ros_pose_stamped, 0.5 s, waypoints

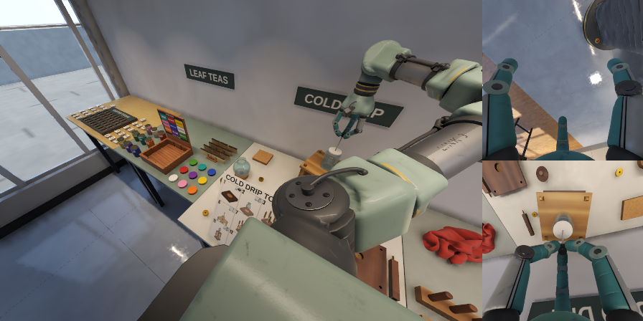R 23 -709 355, -2 0 -100, 71 -70 -2, 10, tips 0 -13 146, 12 6 146, -11 6 147. L 95 538 373, 0 0 -100, 0 -100 0, 142, tips 0 82 147, 71 -41 147, -71 -41 147. Base. Head -57 43. Camera 67 -70 696, 40 -61 -69, -84 -55 0
right_pose: {position: {x: 0.0229, y: -0.7094, z: 0.3553}, orientation: {x: -0.923, y: -0.385, z: 0.010, w: 0.005}}
right_gripper: {position: 0.0098}
right_thumb: {thumb_x: 0.0000, thumb_y: -0.0131, thumb_z: 0.1463}
right_index: {index_x: 0.0115, index_y: 0.0063, index_z: 0.1465}
right_middle: {middle_x: -0.0109, middle_y: 0.0058, middle_z: 0.1467}
left_pose: {position: {x: 0.0952, y: 0.5381, z: 0.3733}, orientation: {x: -1.000, y: 0.000, z: 0.002, w: 0.001}}
left_gripper: {position: 0.1421}
left_thumb: {thumb_x: 0.0000, thumb_y: 0.0820, thumb_z: 0.1466}
left_index: {index_x: 0.0711, index_y: -0.0411, index_z: 0.1465}
left_middle: {middle_x: -0.0711, middle_y: -0.0410, middle_z: 0.1465}
base: {forward: 0.0000, left: 0.0000, turn_left: 0.000}
head: {pan: -0.991, tilt: 0.755}

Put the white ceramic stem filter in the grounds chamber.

right_pose: {position: {x: 0.0219, y: -0.7086, z: 0.3225}, orientation: {x: -0.923, y: -0.385, z: 0.005, w: -0.002}}
right_gripper: {position: 0.0000}
right_thumb: {thumb_x: 0.0000, thumb_y: -0.0088, thumb_z: 0.1444}
right_index: {index_x: 0.0066, index_y: 0.0043, index_z: 0.1441}
right_middle: {middle_x: -0.0058, middle_y: 0.0021, middle_z: 0.1438}
left_pose: {position: {x: 0.0955, y: 0.5381, z: 0.3733}, orientation: {x: -1.000, y: 0.000, z: 0.002, w: 0.001}}
base: {forward: 0.0001, left: 0.0000, turn_left: 0.000}
